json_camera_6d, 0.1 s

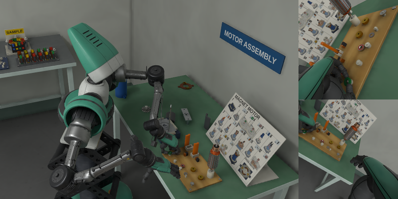R 44 326 1329, -2 84 55, 94 -18 31, 96, tips 16 -23 118, 21 116 118, 4 117 119, -12 117 116, -28 113 96. L 109 287 1678, -2 76 65, -100 -6 3, 7, tips 17 -31 106, 18 -61 108, 6 -43 69, -10 -41 61, -21 -40 55. Base. Camera 1161, 3 -84 -54
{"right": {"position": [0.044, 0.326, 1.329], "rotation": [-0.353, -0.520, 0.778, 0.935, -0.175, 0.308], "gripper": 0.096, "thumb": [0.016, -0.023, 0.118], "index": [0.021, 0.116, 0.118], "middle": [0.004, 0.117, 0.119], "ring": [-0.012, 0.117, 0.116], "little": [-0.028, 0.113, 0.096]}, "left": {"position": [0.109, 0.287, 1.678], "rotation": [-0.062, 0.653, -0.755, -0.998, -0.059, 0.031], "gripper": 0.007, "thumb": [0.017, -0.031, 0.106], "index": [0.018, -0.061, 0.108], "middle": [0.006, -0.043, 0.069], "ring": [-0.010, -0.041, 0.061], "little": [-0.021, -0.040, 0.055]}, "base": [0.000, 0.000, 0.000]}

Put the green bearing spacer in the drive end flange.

{"right": {"position": [0.044, 0.326, 1.329], "rotation": [-0.353, -0.520, 0.778, 0.935, -0.175, 0.308], "gripper": 0.096, "thumb": [0.015, -0.023, 0.118], "index": [0.021, 0.116, 0.118], "middle": [0.004, 0.117, 0.119], "ring": [-0.012, 0.117, 0.115], "little": [-0.029, 0.114, 0.096]}, "left": {"position": [0.109, 0.287, 1.678], "rotation": [-0.062, 0.653, -0.755, -0.998, -0.059, 0.031], "gripper": 0.003, "thumb": [0.017, -0.032, 0.105], "index": [0.018, -0.057, 0.107], "middle": [0.006, -0.043, 0.067], "ring": [-0.011, -0.042, 0.059], "little": [-0.021, -0.041, 0.053]}, "base": [0.000, 0.000, 0.000]}
